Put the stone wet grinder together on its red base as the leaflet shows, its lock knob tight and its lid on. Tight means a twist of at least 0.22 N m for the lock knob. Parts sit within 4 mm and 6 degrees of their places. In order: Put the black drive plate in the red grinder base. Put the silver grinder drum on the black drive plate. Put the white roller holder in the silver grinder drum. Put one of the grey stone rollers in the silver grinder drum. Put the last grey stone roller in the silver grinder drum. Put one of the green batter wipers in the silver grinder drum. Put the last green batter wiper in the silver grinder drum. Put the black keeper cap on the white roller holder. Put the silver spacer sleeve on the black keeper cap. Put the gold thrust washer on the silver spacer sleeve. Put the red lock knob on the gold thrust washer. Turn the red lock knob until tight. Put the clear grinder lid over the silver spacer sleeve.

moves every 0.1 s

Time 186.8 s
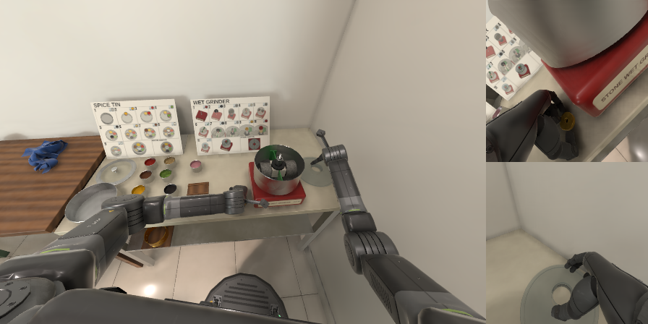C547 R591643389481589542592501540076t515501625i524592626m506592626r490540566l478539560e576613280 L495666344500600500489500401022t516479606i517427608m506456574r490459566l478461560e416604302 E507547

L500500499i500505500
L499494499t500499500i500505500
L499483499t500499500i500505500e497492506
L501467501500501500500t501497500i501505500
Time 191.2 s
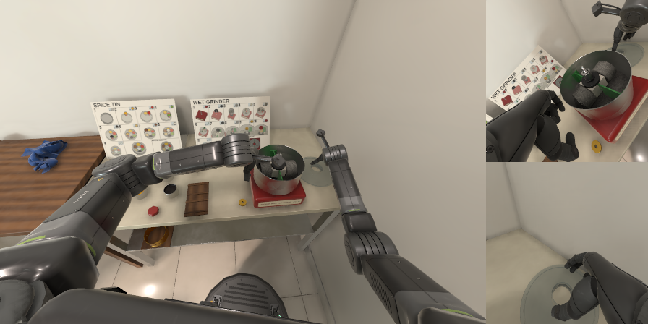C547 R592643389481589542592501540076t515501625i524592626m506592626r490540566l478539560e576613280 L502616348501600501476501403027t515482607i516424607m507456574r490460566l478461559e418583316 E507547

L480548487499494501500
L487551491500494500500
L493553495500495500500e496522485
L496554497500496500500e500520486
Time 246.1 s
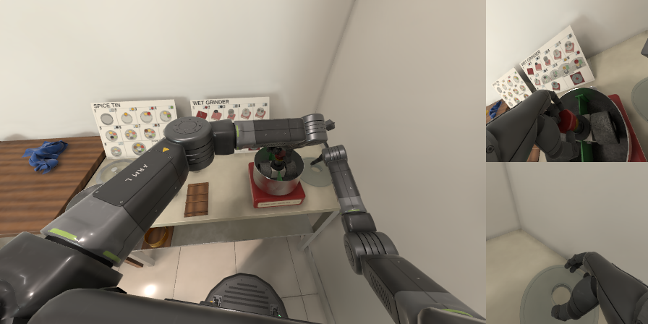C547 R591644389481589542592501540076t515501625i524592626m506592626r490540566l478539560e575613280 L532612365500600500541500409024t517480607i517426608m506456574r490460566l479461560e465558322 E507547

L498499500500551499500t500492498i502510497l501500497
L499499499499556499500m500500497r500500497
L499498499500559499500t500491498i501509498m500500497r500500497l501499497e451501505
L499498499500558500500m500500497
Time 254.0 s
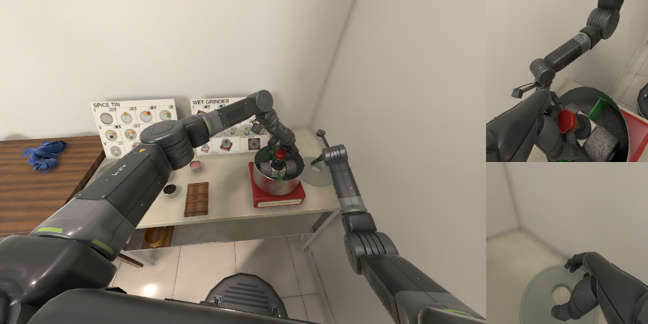C547 R591643389481589542592501540076t515501625i524592626m506592626r490540566l478539560e575613279 L533611365499600500404499529026t517481607i516426608m506455563r490458557l478458551e452562324 E507547

L497498498500457499500t498503500i500497499
L498498498500457499500t500503500i499497499
L499498498500459499500t501501500
L499499499500459499500i500499500m500500502r500501501l500501501
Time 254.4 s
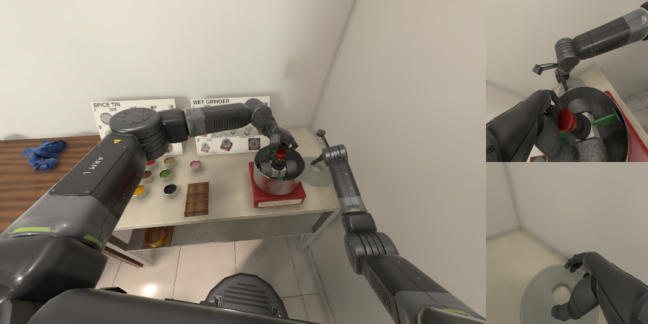C547 R591643389481589542592501540076t515501625i524592626m506592626r490540566l478539560e576613280 L532611365500600501406500465031t516485607i516422607m506455563r490458557l478458551e439556326 E507547

L499499498499460499500t500499500m500501506r500500503l500500503e496491500
L499499498499459500500r500500504l500501504e504509500
L499499498500453500500m500500506r500501503e513519500
L499498499500446500500m500500506r500500502l501503504
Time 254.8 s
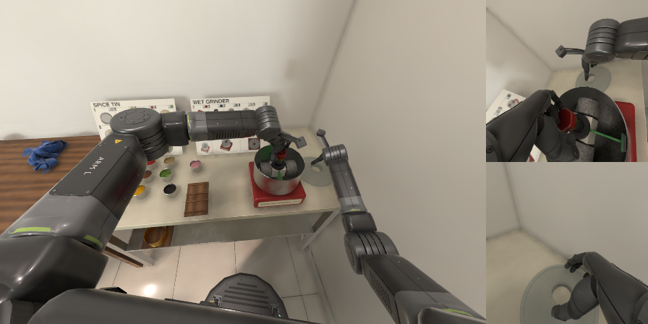C547 R591643389481589542592501540076t515501625i524592626m506592626r490540566l478539560e576613280 L532611364500600500442500419029t516484607i516422607m506456570r490459561l478459555e440555326 E507547

L500498499501442500500m500500502r500500502l501502503
L500498499500441500500m500500503r500500502l501501503
L500499499500441501500m500500502r500500502
L499499498500442501500r500500502e555503488
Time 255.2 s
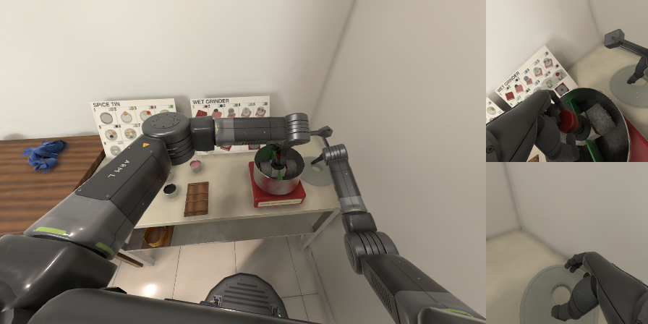C547 R591642389481589542592501540076t515501625i524592626m506592626r490540566l478539560e576613280 L532611365501600500518500402029t516484607i516422607m506456574r490459564l479461559e455557325 E507547

L499499497500450501500l500500501
L498499497500462501500e542496488
L498500498499478501500r500501501
L498498499500491501500
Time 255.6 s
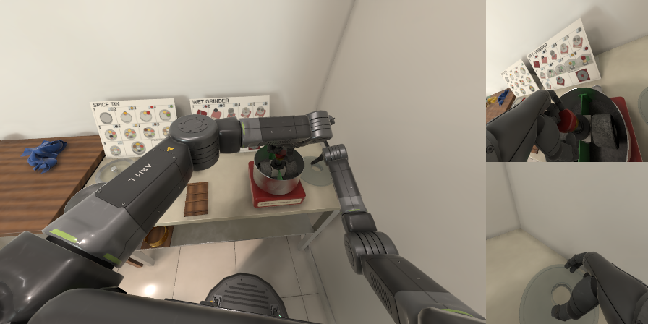C547 R591642389481589542592501540076t515501625i524592626m506592626r490540566l478539560e575613280 L532610364500600500559500419029t516484607i516422607m506456574r490459565l479461559e470556320 E507547

Lr500501501
hold
hold
L499500498500501500500t501494499i500505500
L499499498500503500500
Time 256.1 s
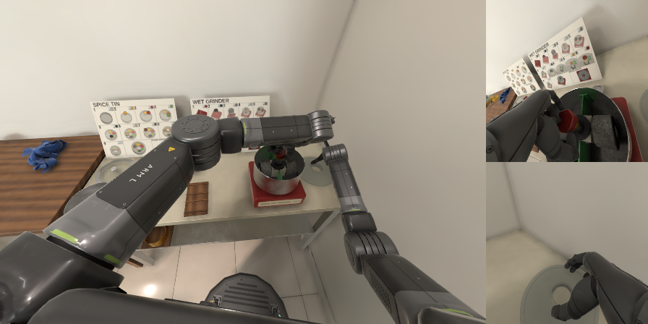C547 R591642389481589542592501540076t515501625i524592626m506592626r490540566l478539560e575613280 L532610364500600500559500419029t516484607i516422607m506456574r490460566l479461559e471557320 E507547

L498499499500508500500i500505500
L498499500500516499500t499500500i500500501
L499499500500528499500t499499499i500503499m500500499l500500499
L498499500500540500500t499495499i501507498m500500497r500500497l501500497
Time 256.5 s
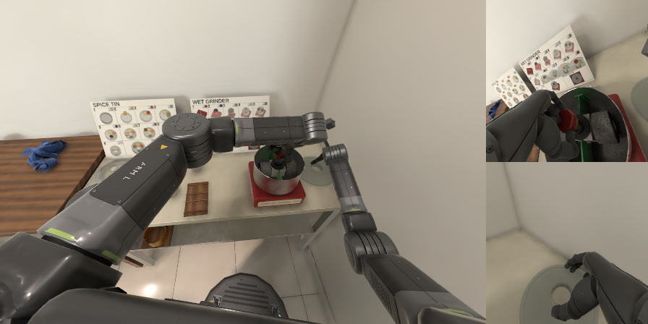C547 R591642389481589542592501540076t515501625i524592626m506592626r490540566l478539560e575613280 L532611365500600500541500409024t517480606i516425608m506456574r490460566l478461559e465556322 E507547

L498499500500550500500t500492498i501510496e454495511
L498499499500556500500m500500497r500500497
L499498499500559499500t501490498i502510497m500500497r500500497l501500497e450498505
L499498499500558499500m500500497
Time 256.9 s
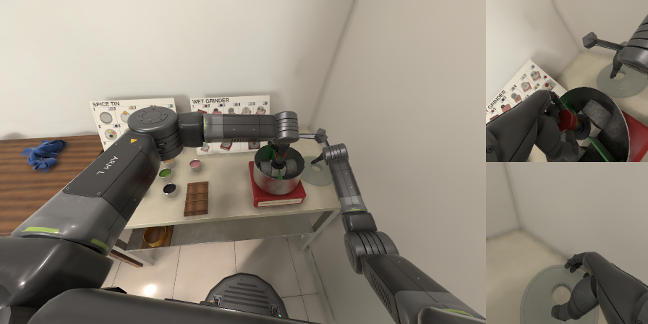C547 R591642389481589542592501540076t515501625i524592626m506592626r490540566l478539560e576613280 L532611365499600500470499405022t516479606i517427607m506456570r490460562l479461556e447555326 E507547

L499498499500553499500m500500497r500500497e471496501
L500499499500546499500i501510497m500500497r500500497l500500498e483488500
L500498499500541499500e492490500
L500498499500539499500m500500497r500499498l500499498
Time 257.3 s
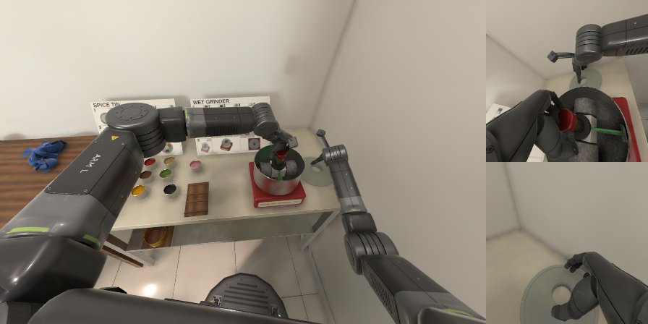C547 R591643389481589542592500540076t515501625i524592626m506592626r490540566l478539560e576613279 L532612365499600500418499443022t516479607i516427608m506456566r490460559l479461553e439553326 E507547

L500499499500539499500
L500499499500540499500
L500499499500543499500m500499498r499499499l500499499
L499499499500546499500
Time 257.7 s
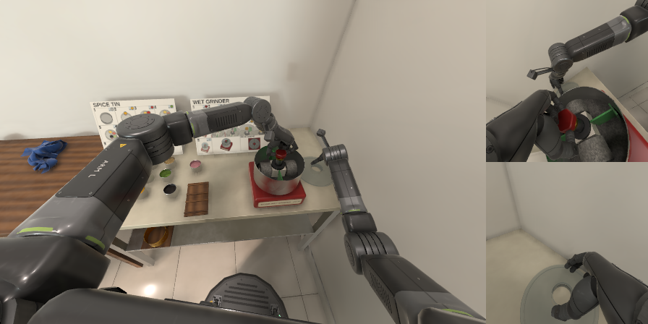C547 R591643388481589542592501540076t515501625i524592626m506592626r490540566l478539560e576613279 L533611365499600500400499494022t516479607i516427608m506456564r490459558l479460552e443560325 E507547

L500499498501544499500
L500499498501540500500r500499499l500499499
L499499498501529500500
L499498498500515500500
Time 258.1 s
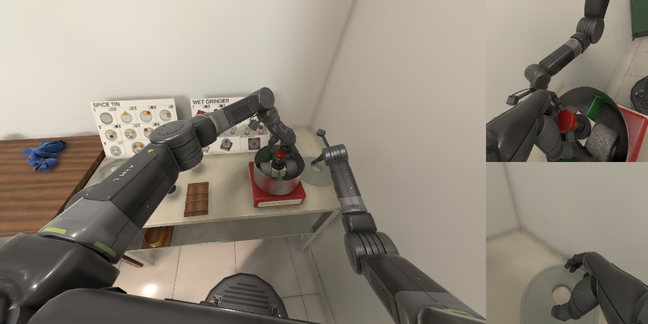C547 R591643388481589542592501540076t515501625i524592626m506592626r490540566l478539560e575613279 L533611365500600500411500545023t516479607i517427608m506455563r490458556l478458551e460561323 E507547

hold
hold
hold
L498499498501499500500t501495499i501505499
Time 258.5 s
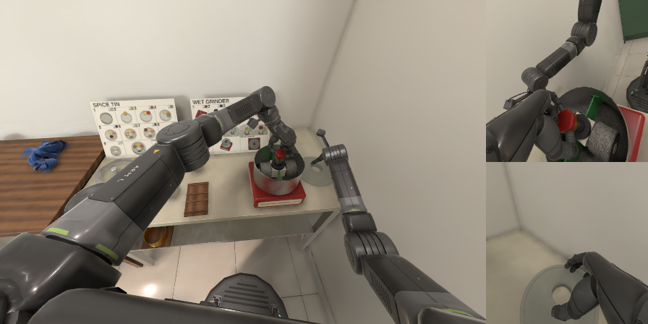C547 R591643388481589542592501540076t515501625i524592626m506592626r490540566l478539560e575613279 L533611365500600500413500549023t516479607i517427608m506455563r490458556l478458551e462561322 E507547

L499499498501497500500t500501500i500501500
L498499498500492500500i500499500e487499503
L498499499500485500500t500502500i500498500
L498499499500472500500t498502500i499497500
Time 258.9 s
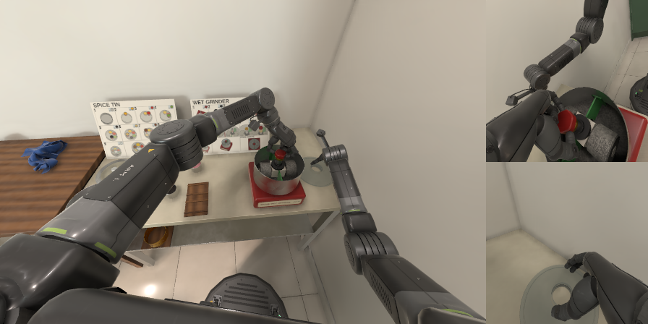C547 R591643389481589542592501540076t515501625i524592626m506592626r490540566l478539560e575613279 L533611365499600500408499539025t516481607i516426608m506455563r490458556l478458551e457561324 E507547

L498499499500461499500t499503500i499497500
L497498498500456499500e456489505
L498497498500457499500t501501500m500501503r500501502l500501502
L499498498500459499500m500501507r500501504l500501503
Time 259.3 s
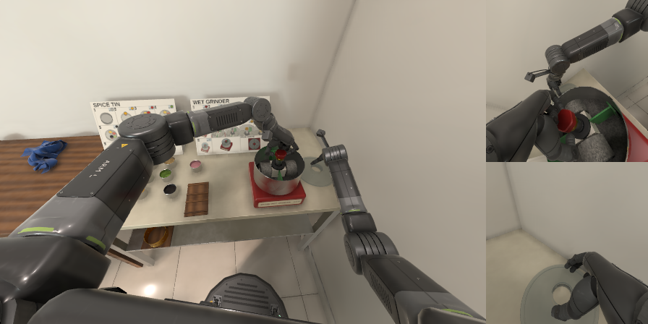C547 R591643388481589542592501540076t515501625i524592626m506592626r490540566l478539560e576613279 L532611365499600500401499485029t515484607i516423608m506455563r490458557l478458551e441558326 E507547

L500499498500460499500m500502508l501502506
L499499499500461499500m500500507r500501506l500501504e496490500
L499499499500460500500l500500502e503506500
L499499499500454500500m500499503r500501505l500500502e512518500
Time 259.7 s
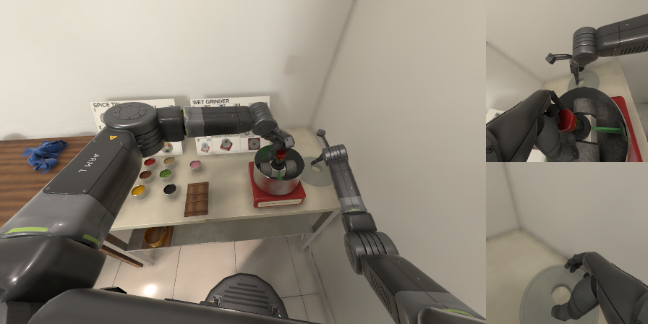C547 R591643389481589542592501540076t515501625i524592626m506592626r490540566l478539560e576613280 L532611365500600500422500437029t516484607i516423608m506456572r490460563l478460556e438553326 E507547

L499499498500448500500m500500502r500500502
L499499499500442500500r500500502
L500498499500441500500l500500502
L500499498500440500500
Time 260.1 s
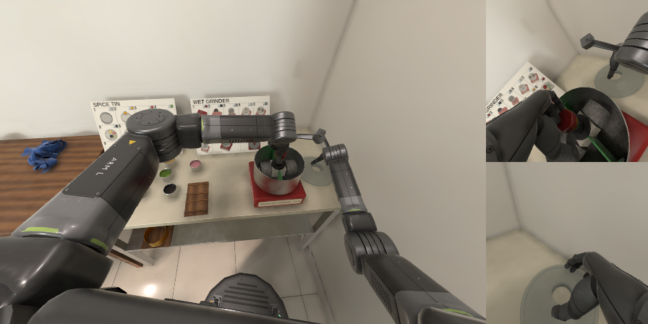C547 R591642389481589542592500540076t515501625i524592626m506592626r490540566l478539560e576613280 L532611365501600500475500403029t516484607i516423608m506456574r490460566l478460558e450556325 E507547

L499499498500441501500e558501489
L499499498500449501500l501501501
L498499497500460501500
L498499497499476501500
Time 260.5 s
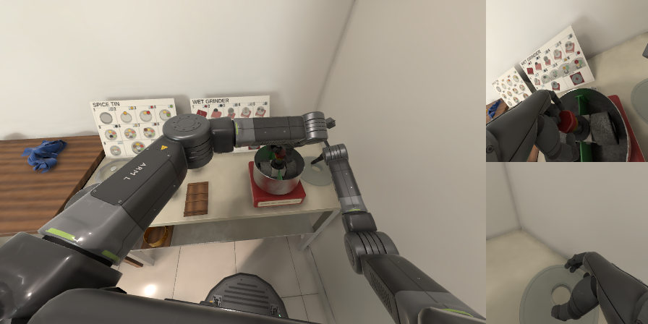C547 R591642389481589542592501540076t515501625i524592626m506592626r490540566l478539560e575613280 L532610365501600501552500415029t516484607i516423608m506456574r490460566l479461560e468557321 E507547

hold
L498499499
L498499499500500500500
hold
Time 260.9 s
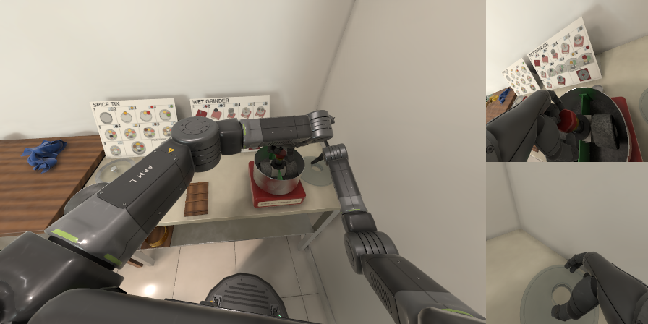C547 R591642389481589542592501540076t515501625i524592626m506592626r490540566l478539560e575613280 L532611364500600500559500419029t516484607i516423608m506456574r490460566l479461560e471558320 E507547

Lt501495500i501505500
L499499499500501500500
L499499499500505500500t501495500i501505500
L499499499500511500500t500500499i500501499
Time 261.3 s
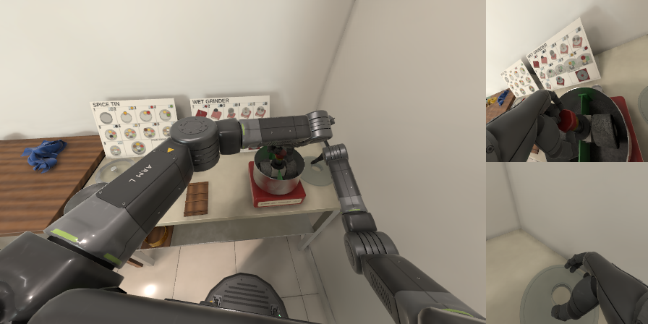C547 R591642389481589542592501540076t515501625i524592626m506592626r490540566l478539560e575613280 L532611364500600500556500417023t517480607i517426608m506456574r490460566l479461560e470558320 E507547

L499499499500521500500t500498499i501504498m500500499r500500499l500500499
L499499499500533500500t500495498i501508497m500500497r500500497l500500497
L498499499500544499500t500492498i502510497l501500497e455496511
L498498499500553499500m500500497r500500497
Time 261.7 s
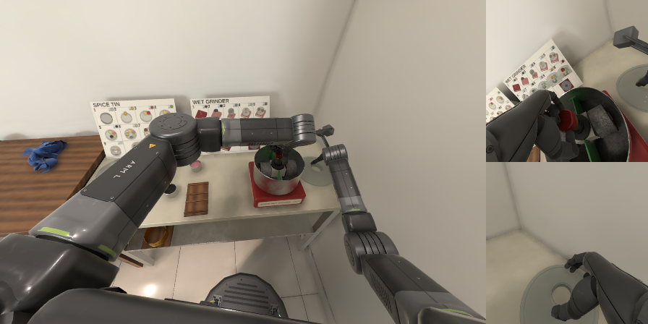C547 R591643389481589542592501540076t515501625i524592626m506592626r490540566l478539560e575613280 L532611365500600500520500402023t517480606i517427607m506456572r490460564l479461557e459557324 E507547

L499498499500558499500t500491498i501510497m500500497r500500497l501499497e449497507
L499499499500559499500i501510497m500500497
L499499499501556499500m500500497r500500497e464500502
L499499499501550499500m500500497r500500497l500500498e475491501
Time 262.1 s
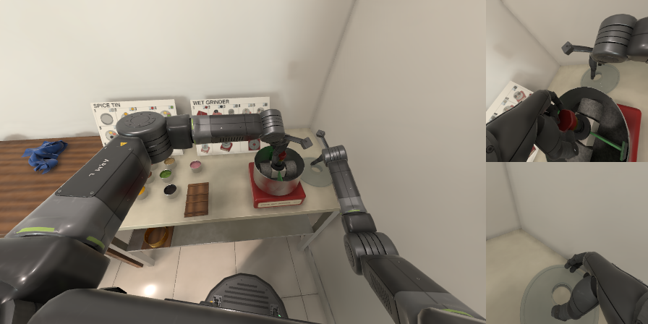C547 R591644389481589542592501540076t515501625i524592626m506592626r490540566l478539560e576613279 L532612365500600500445499417022t516479606i517427608m506456568r490460561l479460555e442558326 E507547

L499499499500544499500e488486501
L499498499500541499500m500500497r500499497l500500498
L499498499500540499500
L499499499500540499500
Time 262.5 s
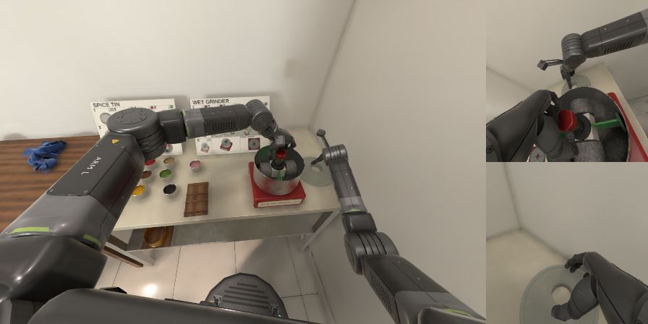C547 R591643388481589542592501540076t515501625i524592626m506592626r490540566l478539560e575613279 L532611365500600500406500467022t516479607i516427608m506456565r491459557l479460552e438555326 E507547

L499499499500541500500i502511496m500499498r499499499l500499499
L499499499500544500500
L500499499500546500500
L500499498500543499500r500498499l500499499
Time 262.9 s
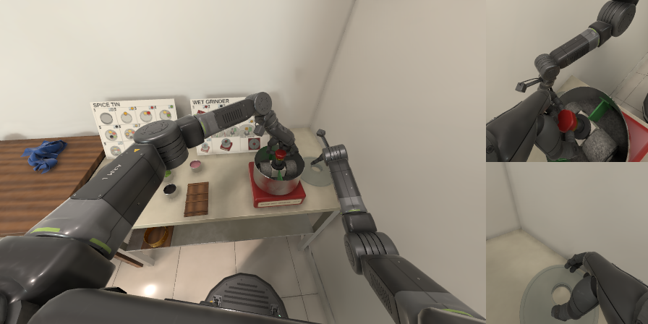C547 R591643388481589542592501540076t515501625i524592626m506592626r490540566l478539560e576613279 L533611365499600500402499518023t516479607i517427608m506455563r490459557l478459552e449562325 E507547

L499499498500535499500
L499499498500521499500
L499499498501509500500
hold
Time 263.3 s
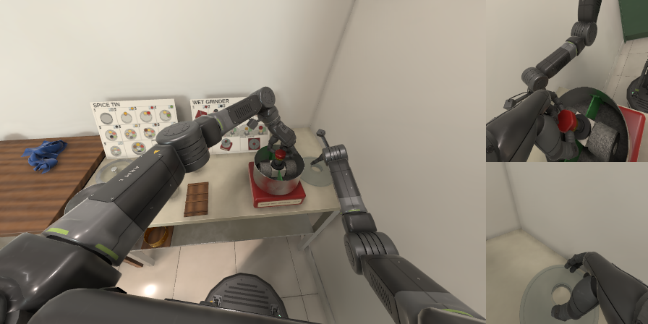C547 R591643389481589542592501540076t515501625i524592626m506592626r490540566l478539560e575613279 L533611365500600500413500549023t516479606i517428608m506455563r490457556l478458551e462562322 E507547

hold
L498498498500499500500t501495499i501505499
L498498498500497500500t501500500i500501500
L498499498500492500500t500501500i500499500e486499503
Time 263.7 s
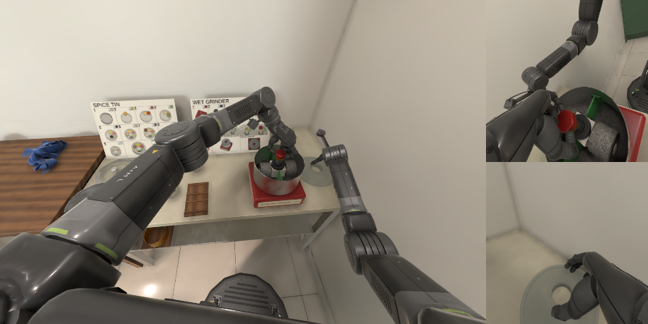C547 R591643388481589542592501540076t515501625i524592626m506592626r490540566l478539560e575613279 L533611365500600500412500547023t516480607i517427608m506455563r490457556l478458551e461562322 E507547

L498499499500484500500t500502500i500498500
L498499499500472500500t499503500i500498500
L498499499500461499500t498503500i499497500
L498498499500457499500t500503500e457492504
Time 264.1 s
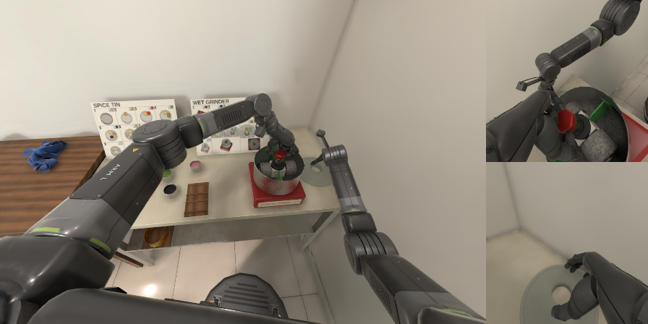C547 R591643389481589542592501540076t515501625i524592626m506592626r490540566l478539560e575613279 L533612365499600500401499515028t515483607i517425608m506455563r490457556l478458551e448562325 E507547

L498498498500457499500t501501500
L499498498500459499500i500499500m500501505r500501502l500501501
L499499498500459499500m500500506r500502506l501502505
L499499498500460500500m500500506r500501504l500501504e496489500
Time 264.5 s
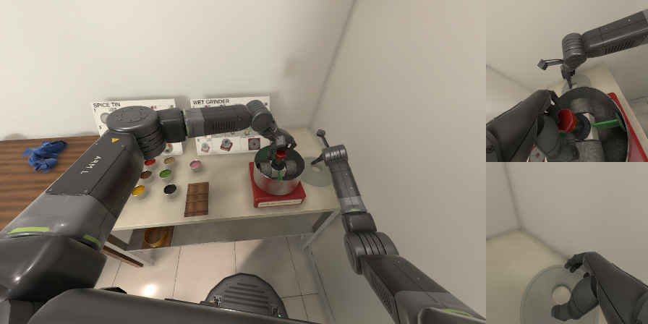C547 R591643389481589542592501540076t515501625i524592626m506592626r490540566l478539560e576613280 L532612365500600500409500459029t516484607i516423608m506456567r490458558l478460552e438554326 E507547

L499499498500459500500m500500506r500501503l500501503e504507500
L500499499500453500500m500501505r500502503l501502503e512518499
L499498499500446499500r500502504l501502503
L499499499500442500500m500500502
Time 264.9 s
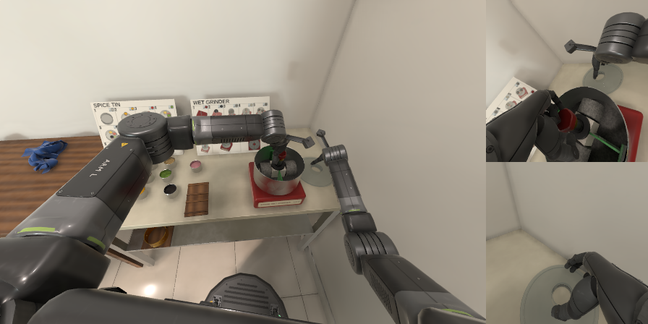C547 R591643389481589542592500540076t515501625i524592626m506592626r490540566l478539560e576613280 L532612365501600500459500409029t516484607i516423608m506457573r490461564l479462557e442558326 E507547

L499498499500441500500r500500502
L500499499500440501500l500499501e553501492
L499499498500442501500r500499501
L499499497500450501500r500499501l500499501e552498487
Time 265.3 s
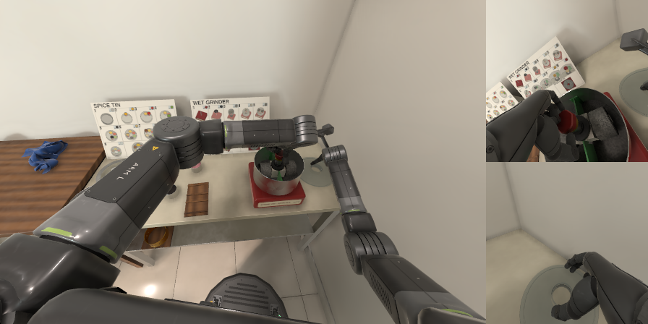C547 R591643389481589542592501540076t515501625i524592626m506592626r490540566l478539560e575613280 L532612365501600500535500406029t516484607i516423608m506456574r490460565l479461559e460559323 E507547

L498500497499461501500
L498499498500477501500l500500501
hold
hold
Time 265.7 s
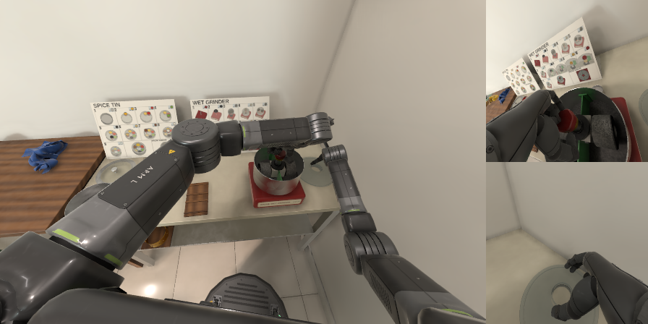C547 R591643389481589542592501540076t515501625i524592626m506592626r490540566l478539560e575613280 L532612364500600501559500420029t516484607i516423608m506456574r490460566l478461559e471559320 E507547

hold
hold
L499499499500501500500t501495500i501505500
L499499499500503500500
L498499499500508500500i500505500
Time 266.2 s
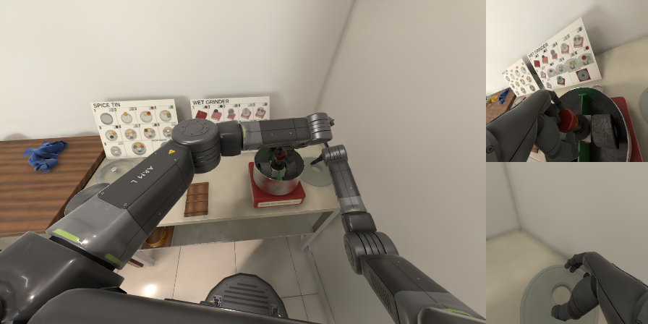C547 R591643389481589542592501540076t515501625i524592626m506592626r490540566l478539560e575613280 L532612364500600500558500419024t517481607i517426608m506456574r490460566l478461560e471559320 E507547

L499498499500516500500t500497499i500500499
L499499499500528500500t499499499i500504498e472494509
L499499500500540500500t499496498i501508497m500500497r500500497l501499498
L498499500500550500500t500493498i502511497
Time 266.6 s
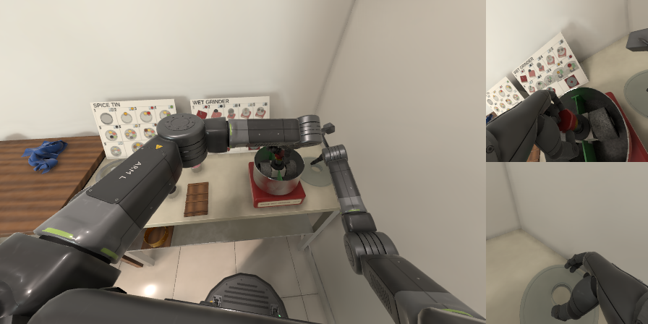C547 R591643389481589542592501540076t515501625i524592626m506592626r490540566l478539560e575613280 L532612365500600500526500404023t517480606i516427607m506456573r490460565l479461559e461557323 E507547

L498499499499556499500t500492498m500500497r500500497l501499497e450497509
L499498499499559499500t501490498i502510497m500500497r500500497
L499498498500558499500m500500497r500500497l500500498
L499498498501552499500m500500497r500500497l500500498e471497501
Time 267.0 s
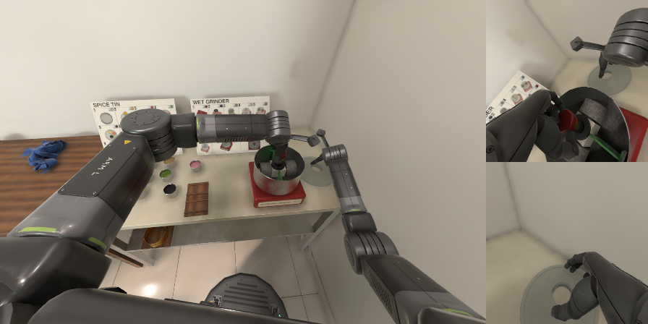C547 R591643389481589542592501540076t515501625i524592626m506592626r490540566l478539560e576613279 L532611365499600500451499413022t517479607i517427607m506456569r490460561l479460556e443556326 E507547

L499499498500546499500m500500497r500500497l500500498e482486500
L500499499500542499500e492490500
L500498499500541499500m500500497r500499497l500499498
L499498499500540499500
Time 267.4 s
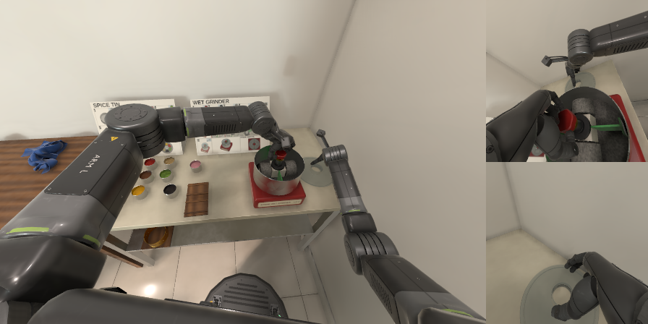C547 R591643388481589542592501540076t515501625i524592626m506592626r490540566l478539560e576613279 L532611365499600500410500456022t516479607i517427608m506456566r490460558l479460554e438554326 E507547

L499498499500540499500
L499499498500542499500m500499498r499499499l500499498
L499499499500544500500
L499499498500543500500
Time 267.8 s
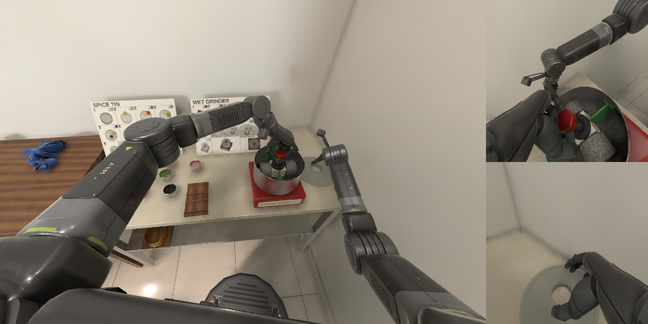C547 R591643388481589542592501540076t515501625i524592626m506592626r490540566l478539560e576613279 L533611365500600500401500510023t517479607i517427608m506455563r490458557l478458551e446562325 E507547

L500499498500539500500r500498499
L499499498500529499500
L499498498501515499500
L498499498501505500500
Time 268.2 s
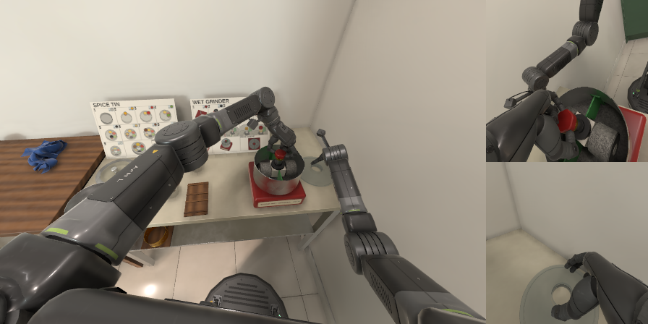C547 R591643388481589542592501540076t515501625i524592626m506592626r490540566l478539560e575613279 L533611365501600499412501547023t517479607i517428608m506455563r490457556l478458551e462561322 E507547

hold
hold
L498498498500499500500t501493498i501508498
L498498498500497500500t500498499i500503499
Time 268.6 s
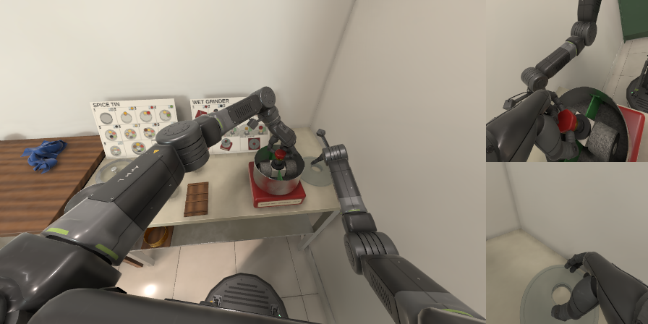C547 R591643388481589542592501540076t515501625i524592626m506592626r490540566l478539560e575613279 L533611365500600500413500548023t516480607i517428608m506455563r490457556l478458551e462561322 E507547

L498499499500491500500t500501500i500499500e486499503
L498499499501484500500t500502500
L498499499501472500500t500502500i500498500
L498499499500461499500t500503500i500498500
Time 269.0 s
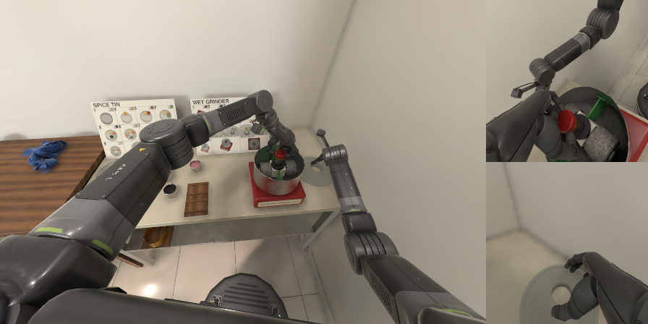C547 R591643389481589542592501540076t515501625i524592626m506592626r490540566l478539560e575613279 L533612365499600500404499529026t516481607i517426608m506455563r490457556l478458551e452562325 E507547

L498499499500457499500t499503501i500497500e459492504
L498498499500457499500t500502500i500497500
L499498498500459499500
L499499498500460499500i499499500m500501505r500502504l500502504
